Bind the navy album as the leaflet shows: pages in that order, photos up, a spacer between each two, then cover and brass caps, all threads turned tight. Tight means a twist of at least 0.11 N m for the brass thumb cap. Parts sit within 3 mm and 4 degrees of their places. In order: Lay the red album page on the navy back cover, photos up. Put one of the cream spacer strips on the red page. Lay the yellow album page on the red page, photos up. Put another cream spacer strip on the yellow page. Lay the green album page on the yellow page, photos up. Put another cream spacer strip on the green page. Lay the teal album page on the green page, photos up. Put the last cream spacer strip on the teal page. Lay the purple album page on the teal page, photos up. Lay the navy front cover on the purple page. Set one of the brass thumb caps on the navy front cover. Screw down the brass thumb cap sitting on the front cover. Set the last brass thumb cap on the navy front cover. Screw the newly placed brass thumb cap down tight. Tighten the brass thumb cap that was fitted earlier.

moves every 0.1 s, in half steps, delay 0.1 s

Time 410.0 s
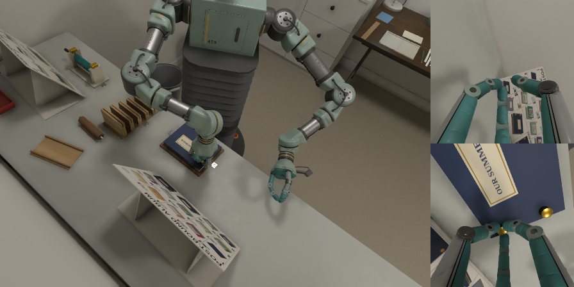C555 R518732387500600500600499491011t500487646i512503645m489511646e457664422 L587723347472508404515402487012t500527647i508496647m495497645e651683443

hold
Ri480503491m510478489
hold
hold
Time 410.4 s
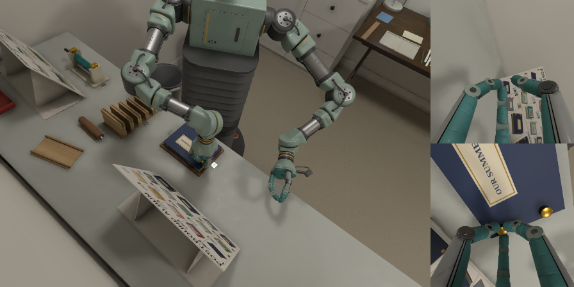C555 R518732387500600500600499491011t500487646i511503646m488510646e457664422 L587722347472508404515402487012t500527647i508496647m495497645e651683443

Rt501511495i483499492m513483490
Rt500505498i493500497m506493496
Rt500499500i501500500m499500500
Rt500498500i501501500m498500500
Rt500497500i502502500m497500500
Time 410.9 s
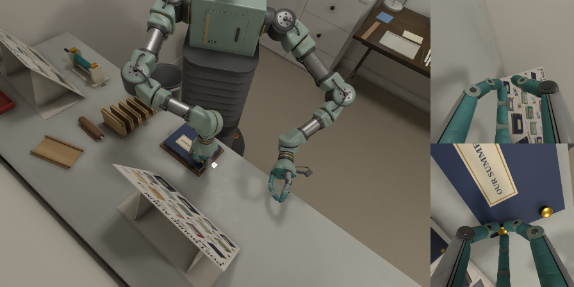C555 R518732387500600500600500491014t500486646i513504646m488512646e457664422 L587723347472508404515402487012t500527647i508496647m495497645e651683443

Rt500496500i502503500m496501500
Rt500491500i509508500m491503500
Rt500485500i516512500m486506500
Rt500487500i513510500m488504500
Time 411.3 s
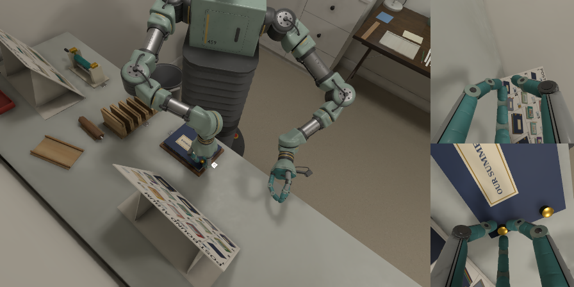C555 R518732386500600500600500491027t500479646i518509646m482513646e457664422 L587723347472508404515402487012t500527647i508496647m495497645e651683443

Rt500491500
hold
hold
hold
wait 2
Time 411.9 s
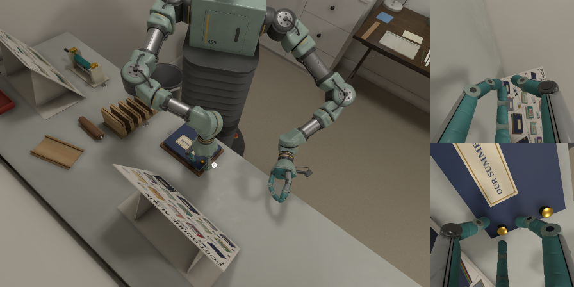C555 R518732387500600500600500491050t500467646i529517646m472517646e457664422 L587723347472508404515402487012t500527647i508496647m495497645e651683443

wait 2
R498490504
R498482504
R498464506
R498448510
R493426520
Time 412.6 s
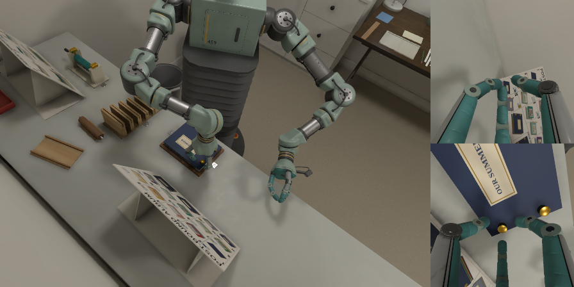C555 R518729387500600500600500491050t500467646i529517646m472517646e457663422 L587723347472508404515402487012t500527647i508496647m495497645e651683443

R488408531
R484394543
R481386553
R481382561
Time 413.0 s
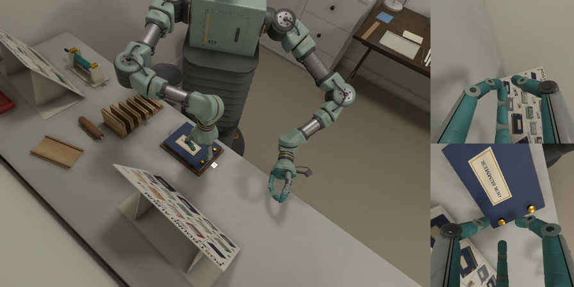C555 R517718390500600499600499491050t500467646i529517646m472517646e453655422 L587723347472508404515402487012t500527647i508496647m495497645e651683443

R481380563
R481384561
R481392557
R484410547
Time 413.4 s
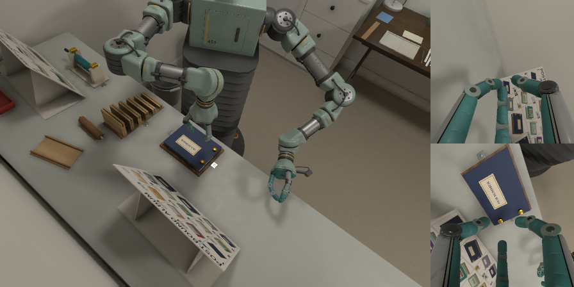C555 R514698400501600499600499491050t500467646i529517646m472517646e448644424 L587722347472508404515402487012t500527647i508496647m495497645e651683443

R486430537
R491454526
hold
hold
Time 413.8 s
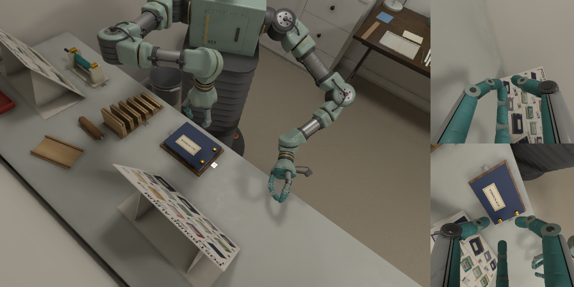C555 R512688405501600499600499491050t500467646i529517646m472517646e445636426 L587723347472508404515402487012t500527647i508496647m495497645e651683443

hold
hold
hold
hold
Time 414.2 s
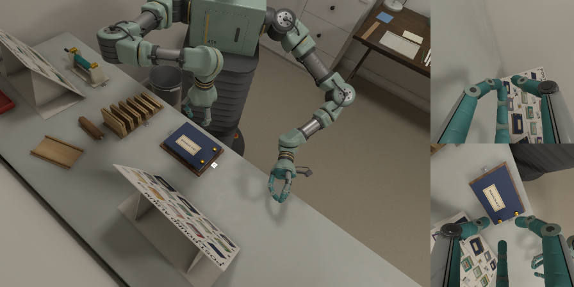C555 R512687406500600500600500491050t500467646i529517646m472517646e445635426 L587723347472508404515402487012t500527647i508496647m495497645e651683443

hold
hold
hold
hold
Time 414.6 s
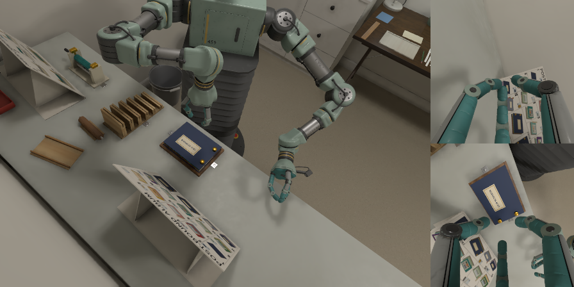C555 R512687406500600500600500491050t500467646i529517646m472517646e445635426 L587723347472508404515402487012t500527647i508496647m495497645e651683443

done
